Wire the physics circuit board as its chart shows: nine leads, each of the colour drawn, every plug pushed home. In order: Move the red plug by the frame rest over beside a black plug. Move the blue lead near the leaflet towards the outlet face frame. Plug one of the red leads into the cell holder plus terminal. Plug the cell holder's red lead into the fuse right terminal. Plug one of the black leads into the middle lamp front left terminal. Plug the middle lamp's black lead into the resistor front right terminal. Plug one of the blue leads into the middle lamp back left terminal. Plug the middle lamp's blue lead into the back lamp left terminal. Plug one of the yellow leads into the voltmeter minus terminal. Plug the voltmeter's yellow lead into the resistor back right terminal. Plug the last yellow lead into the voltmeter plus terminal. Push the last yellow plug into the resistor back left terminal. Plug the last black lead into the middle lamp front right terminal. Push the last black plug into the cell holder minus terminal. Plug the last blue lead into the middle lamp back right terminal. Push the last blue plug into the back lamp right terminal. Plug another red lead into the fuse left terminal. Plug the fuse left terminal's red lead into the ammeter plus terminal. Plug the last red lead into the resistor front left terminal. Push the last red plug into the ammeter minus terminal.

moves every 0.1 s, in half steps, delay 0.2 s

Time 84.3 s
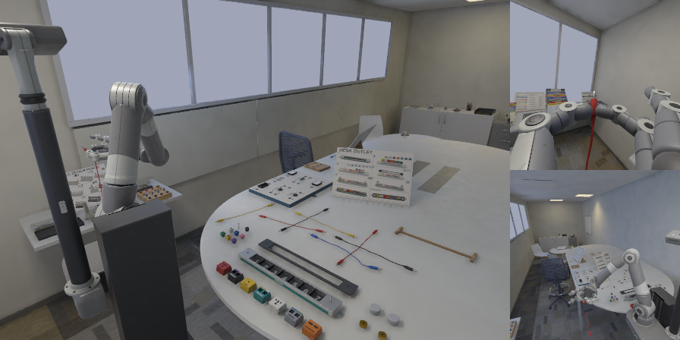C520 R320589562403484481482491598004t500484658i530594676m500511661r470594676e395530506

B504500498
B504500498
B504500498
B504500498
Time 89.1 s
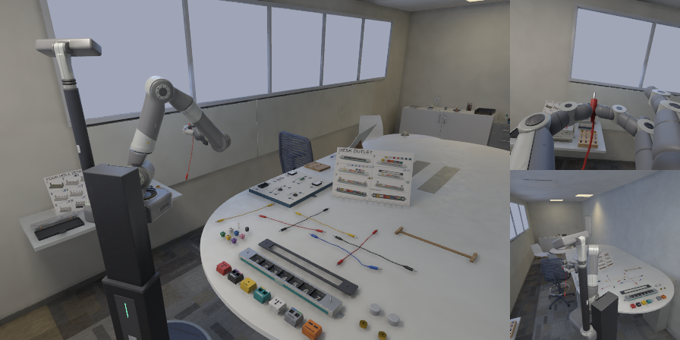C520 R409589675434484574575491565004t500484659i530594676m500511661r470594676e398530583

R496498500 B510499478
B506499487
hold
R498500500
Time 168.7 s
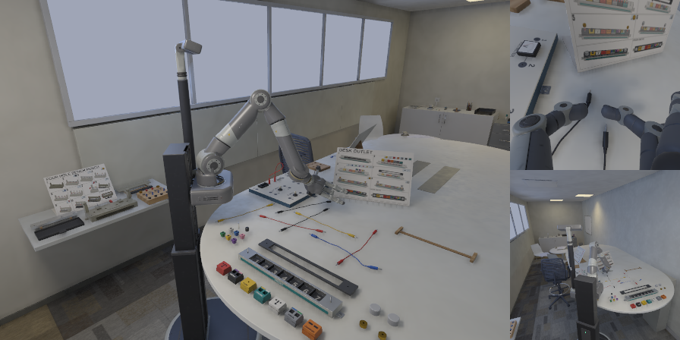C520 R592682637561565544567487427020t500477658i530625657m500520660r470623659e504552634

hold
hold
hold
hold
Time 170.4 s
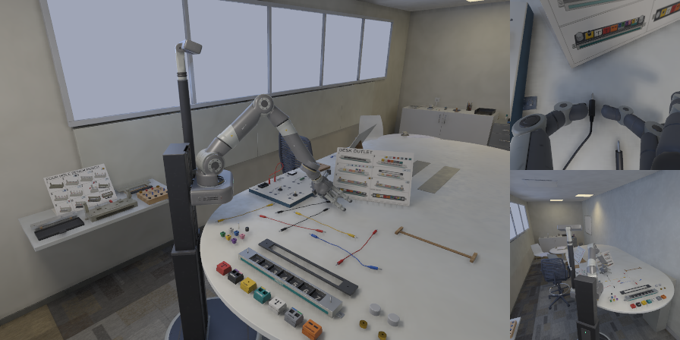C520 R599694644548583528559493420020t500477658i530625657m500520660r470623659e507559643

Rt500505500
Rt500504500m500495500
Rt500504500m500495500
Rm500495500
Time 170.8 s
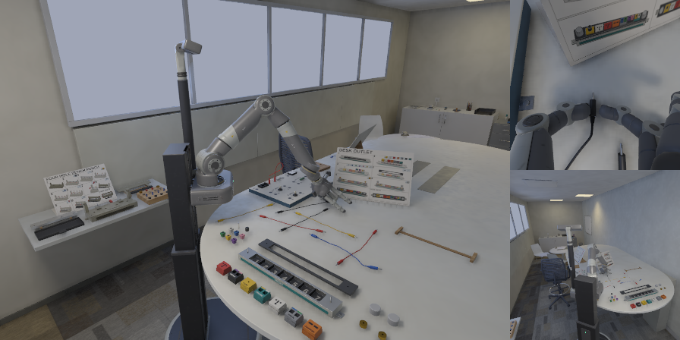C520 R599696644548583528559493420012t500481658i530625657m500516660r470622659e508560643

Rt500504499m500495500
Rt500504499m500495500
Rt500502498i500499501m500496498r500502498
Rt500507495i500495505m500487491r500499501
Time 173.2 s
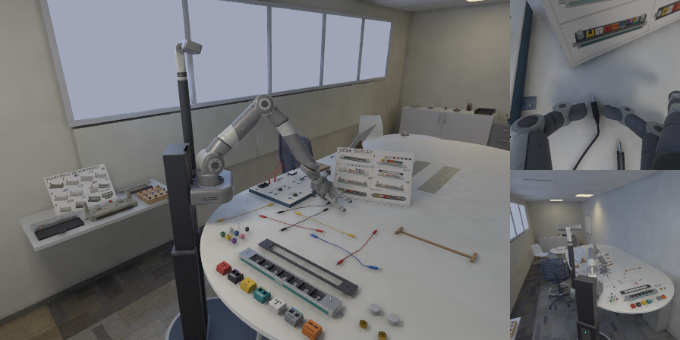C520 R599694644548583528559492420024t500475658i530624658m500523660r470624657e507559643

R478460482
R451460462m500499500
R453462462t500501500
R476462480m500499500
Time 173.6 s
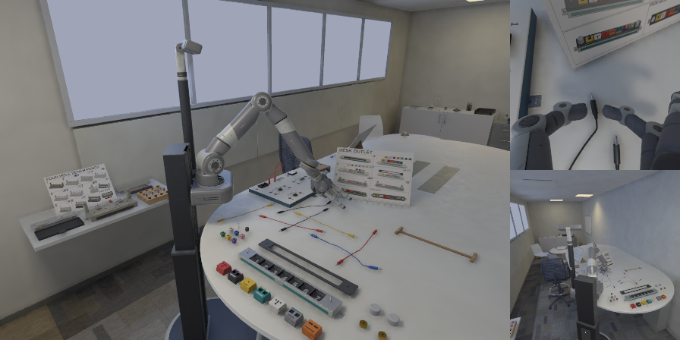C520 R597689643548583527559492420023t500476658i530625657m500522660r470624658e503555641

R494478495
R500504502
R502514500
hold
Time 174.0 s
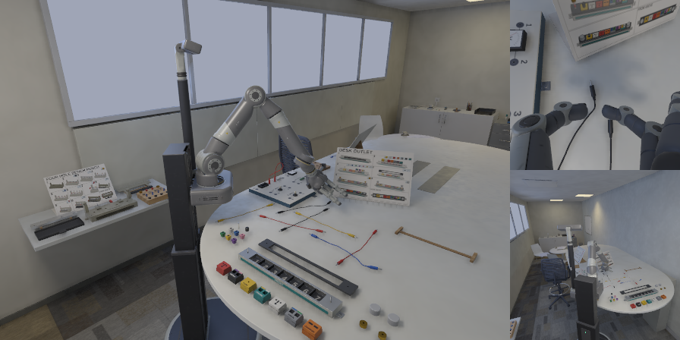C520 R591681637548583528559492420021t500477658i530625657m500521660r470624658e497547637

R500500500
hold
hold
hold
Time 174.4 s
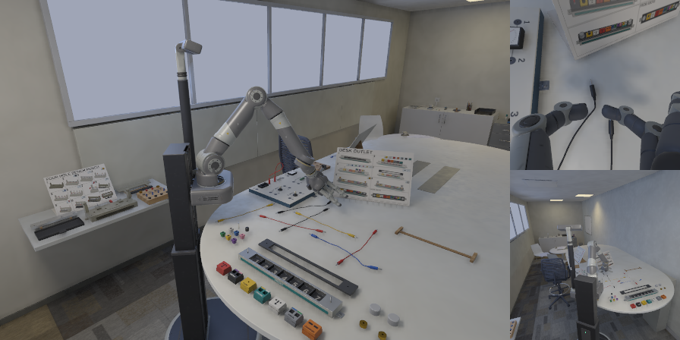C520 R591683637548583528559492420021t500477658i530625657m500521660r470624658e498549637

R508508505504494496500
R513514509507488493500
R517518508509484489500e531526495
R517518510511480485500
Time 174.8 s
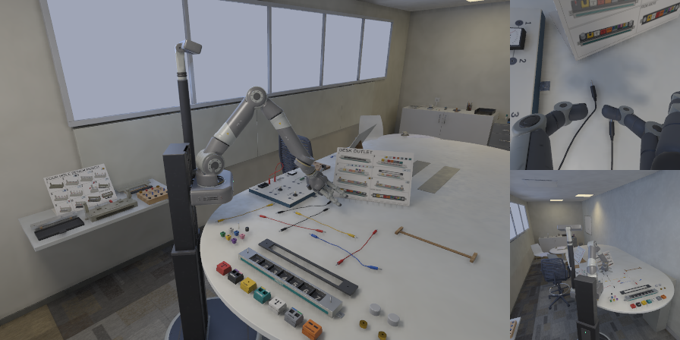C520 R591684638548583529561493421021t500477658i530625657m500521660r470624658e499549637

R517518510514480481500
R517516508514480481500
R517520508512480481500
R517526510510484483500
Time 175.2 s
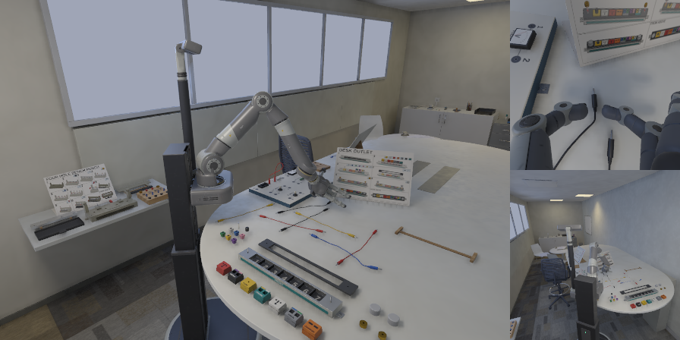C520 R595687641551574542570492430021t500477658i530625657m500521660r470624658e507556634

R513530507507492489500
R506532505
R502524502
R500514500t500504500m500496500
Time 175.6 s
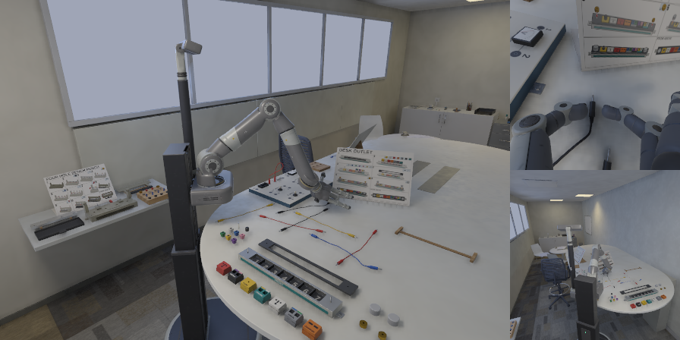C520 R599692643554566553577488437021t500477658i530625657m500521660r470624658e515564630

R498506498500500500500m500495500
Rt500504500m500495500
Rt500504500m500495500
Rm500495500
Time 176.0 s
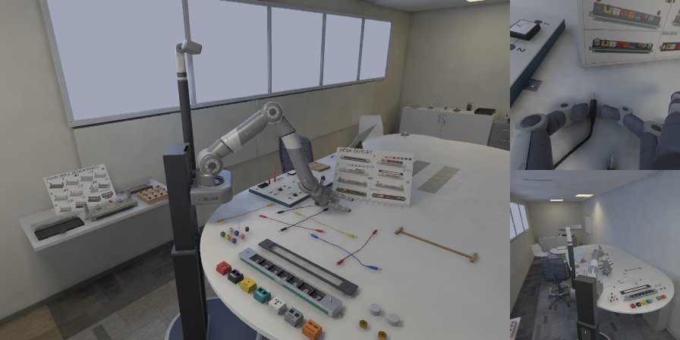C520 R599696643554565554577487437018t500478658i530625657m500519660r470624658e518567630

Rt500503500m500495500
R500500500t500504500m500495500
Rt500504500m500495500
Rt500501500m500495500
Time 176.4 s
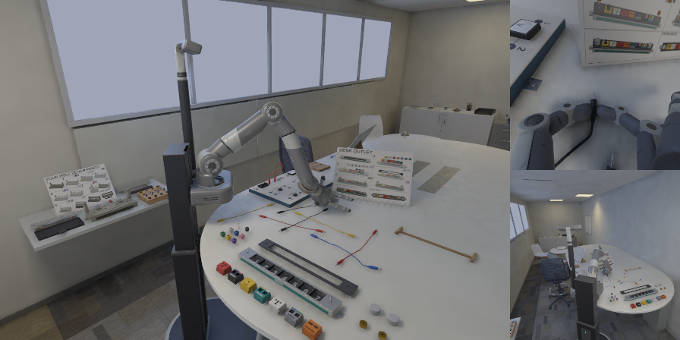C520 R599696643554565554577487438007t500482658i530625657m500513660r470624658e518566630

Rt500504497i500498502m500491495r500499501
Rt500510493i500494505m500483488r500496504
Rt500515490i500493506m500477482r500492507
Ri500492506r500490508
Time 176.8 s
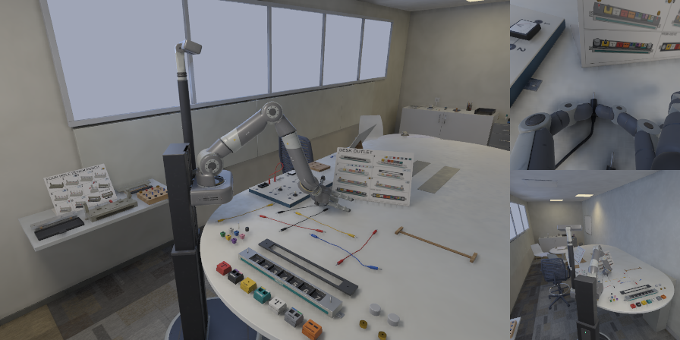C520 R599696643554565554577487437004t500483659i530625657m500511661r470624658e517566630

R500498502t500516490i500492506m500475482r500491507
R500494502i500492506r500491507
R500488502i500492505r500492506e496494504
R500482500i500492505r500492506e494490503
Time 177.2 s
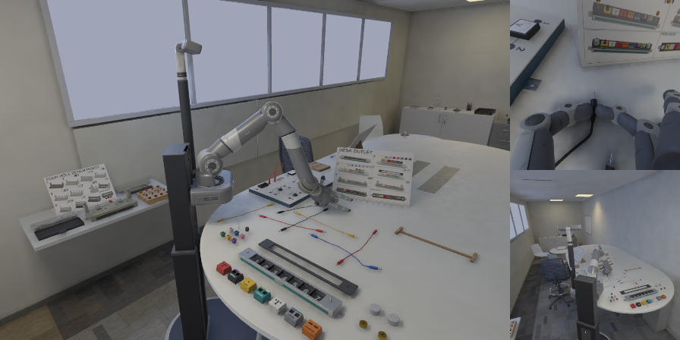C520 R599696643555565553577487437004t500483658i530617663m500511661r470621661e517566630

R500486500t500515490i500492505m500477484r500492505
R500494500t500512493i500492505m500482488r500492505
Rt500508495i500492505m500487492r500492505
Ri500493504r500492505
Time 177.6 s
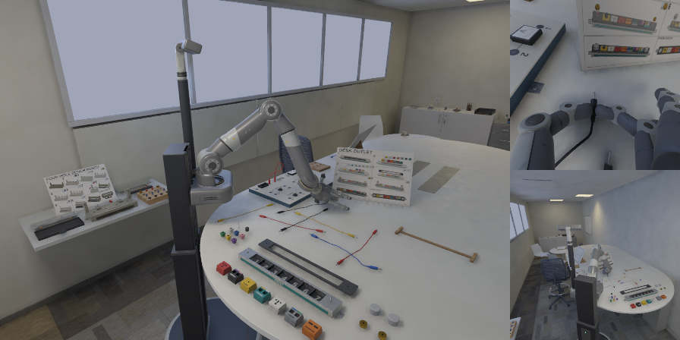C520 R599693643554565553577487437004t500483659i530606670m500511661r470610669e516564631

Ri500496502r500494503
Rr500497501
Rt500510494m500485490
Rt500511494i500499500m500483489r500497501
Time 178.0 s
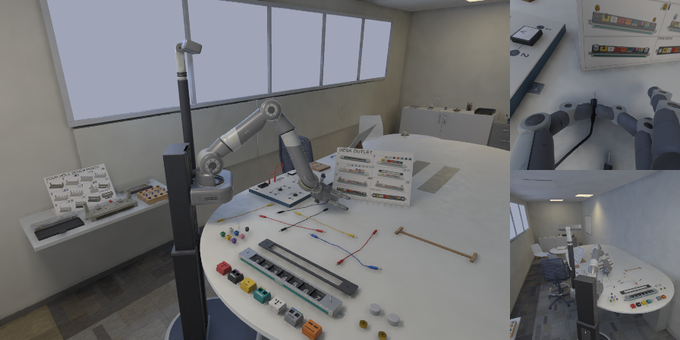C520 R599693643554565554577487437004t500483659i530599675m500511661r470603673e516564631

Rt500514492m500479486r500496502
R500494500t500515491i500499500m500477484r500495502
R498486500t500516489i500498501m500475482r500495502
R494476499498500500500t500515491i500498501m500477484r500496502
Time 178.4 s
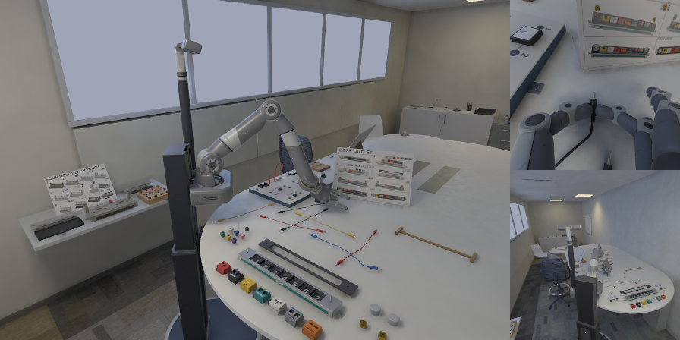C520 R599693643554565553577487437004t500483659i530597676m500511661r470600674e516564631

R490470499494502499500t500512493i500496502m500482488r500496502
R486462497490506499500t500508495i500496501m500487492r500496502
R480454496488508499500i500498501r500498501
R474446498484508501500t500509495m500486491e433446526
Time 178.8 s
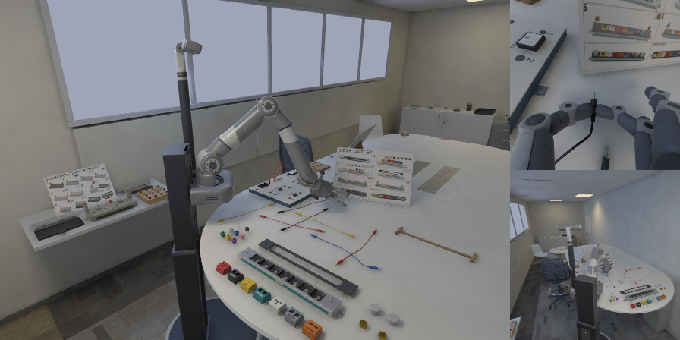C520 R598687643555566551576485437004t500484659i530594677m500511661r470594677e512560631

R470438495478512500500t500510494i500502499m500483490r500501499
R466430497474514498500t500512493m500481488r500502499
R462424495470516497500t500513492i500502499m500479486
R461424492468518497500t500515491m500477484
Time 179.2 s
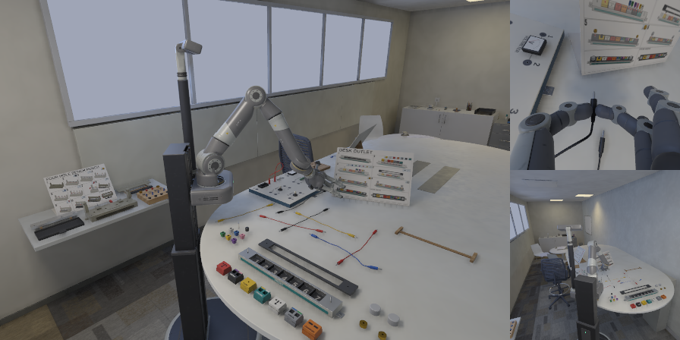C520 R592675641560572537571475434004t500484659i530593677m500511661r470593677e498548636

R458426494468518499500t500516489m500475482
R460436494470516499500
R466448493474514500500
R470456495478514500500
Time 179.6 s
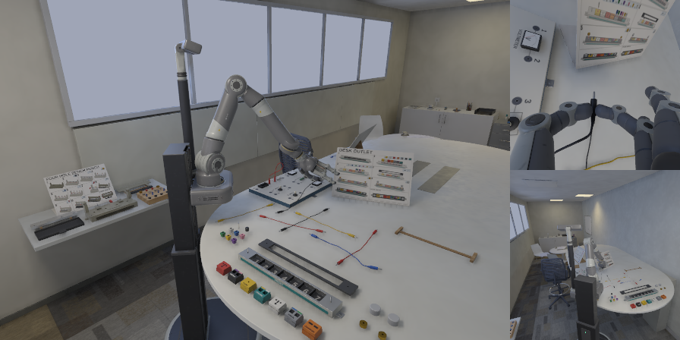C520 R583658640564576512561459433004t500484659i530595676m500510661r470594676e474534635

R468454495478514500500e445484491
R460444496476516502500
R454436494472518503500
R448436497471518505500
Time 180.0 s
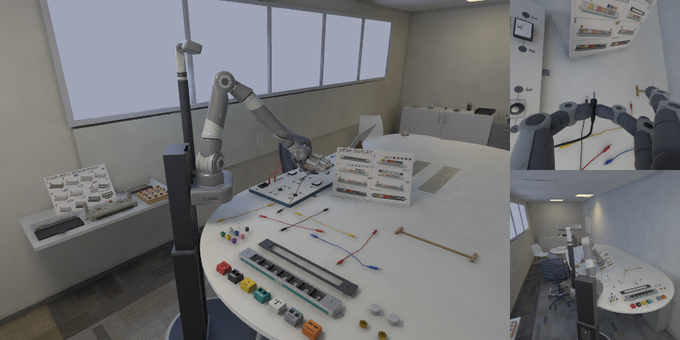C520 R575647638565576492554447435004t500484659i530595676m500510661r470594676e459529633

R444438503473518510500
R437442506475520514500
R431448510478520518500
R429456514482520522500
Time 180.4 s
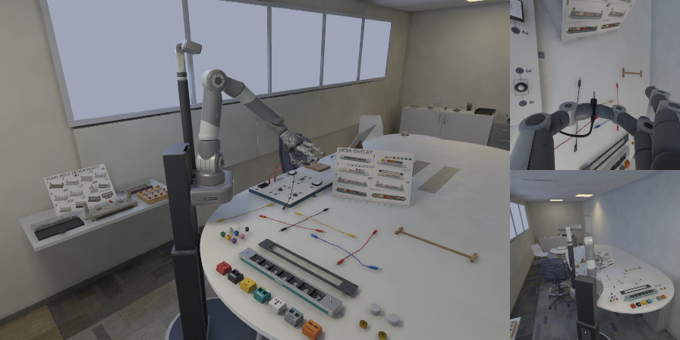C520 R563633637558575469549437439003t500484659i530595676m500510661r470594676e450526621

R426464520484520527500
R423474525487520531500
R421484529491520535500
R421492533494522540500
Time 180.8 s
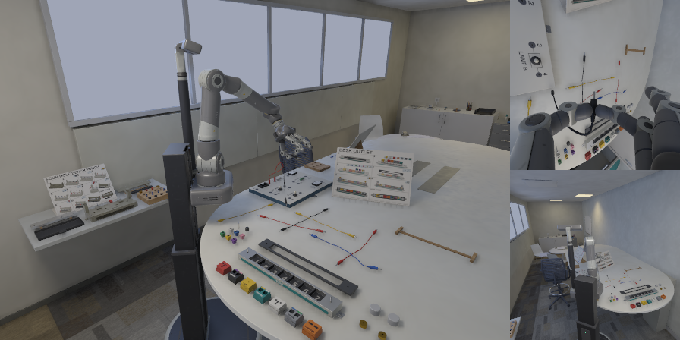C520 R546624640539579453551439440004t500484659i530595676m500510661r470594676e448525618

R421498535496522540500
R420504539498520542500
R420506539500520542500
R423508535502520540500
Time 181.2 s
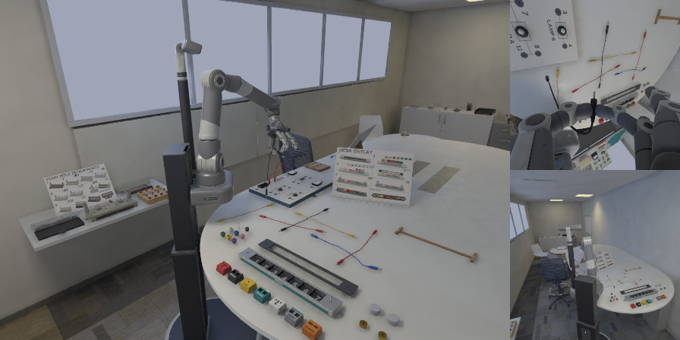C520 R527622647509584447557452433004t500484659i530595676m500510661r470594676e449526626

R425508533503518538500
R431506532501516534500
R439506529501514530500
R448506525502512526500
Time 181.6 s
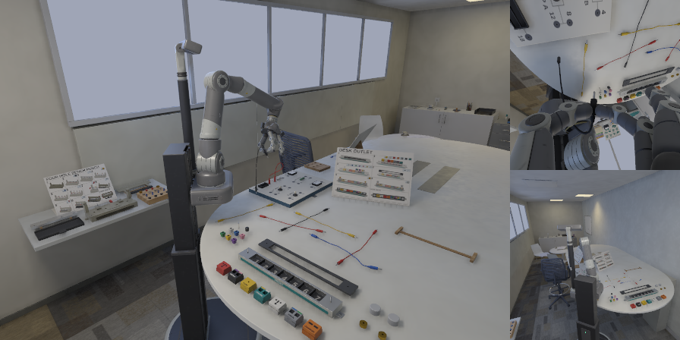C520 R511624654481583448559468426004t500484659i530595676m500510661r470594676e452528635

R454504522500510522500
R460504517501508516500
R467504515501506512500
R475502510t500513492i500498501m500480487r500499500
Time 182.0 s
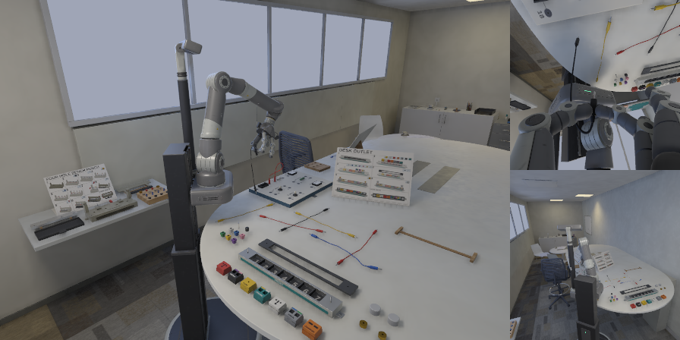C520 R497625660459577451557480420004t500484659i530595676m500510661r470594676e453530640

R483502507500502504500t500510494i500496502m500485491r500496501
R490500505t500508495i500497501m500487493r500498501
Ri500499500
R500500500i500501499r500502500
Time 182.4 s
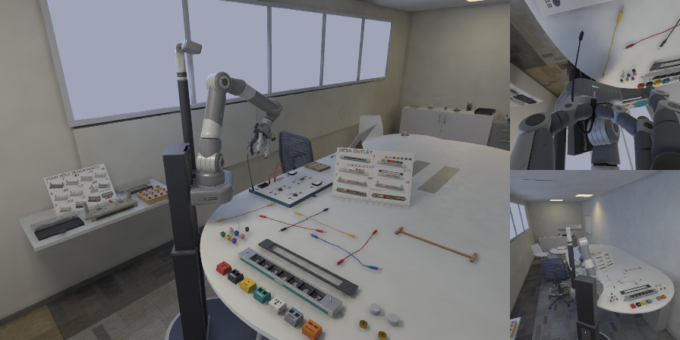C520 R492625662455575452556483419004t500483659i530593677m500510661r470592677e453530640

hold
hold
R502506500
R506512503
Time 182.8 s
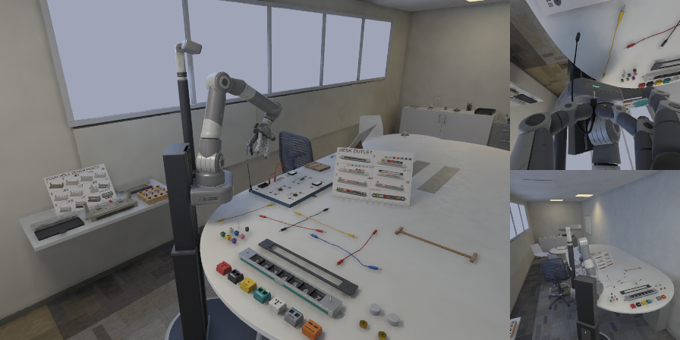C520 R492625662454575453556483419004t500483659i530593677m500510661r470594677e453530640

R511520507i500501500m500487492r500500499e502510526
R517526514
R526534520
R534540523
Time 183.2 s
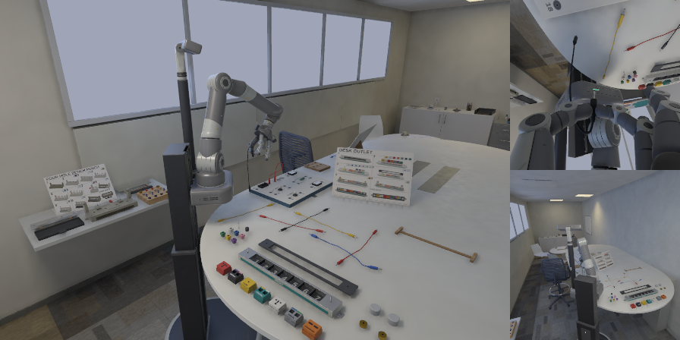C520 R494629663454575453556483419004t500483659i530594677m500510661r470593677e454531644

R542548528t500509494m500486491r500501500
R549556532t500511493i500501500m500484489
R557562539t500512492m500482488
R564568544t500514491m500479486
